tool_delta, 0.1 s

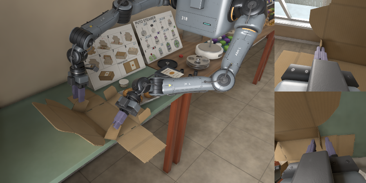R -267 622 872, -7 99 -14, -73 4 68, 34. L -81 645 708, -51 52 -68, -75 10 65, 2. Camera 1520, 1 56 83, 100 -1 0

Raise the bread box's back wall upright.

R500499518500500500500 L500499500500501500498
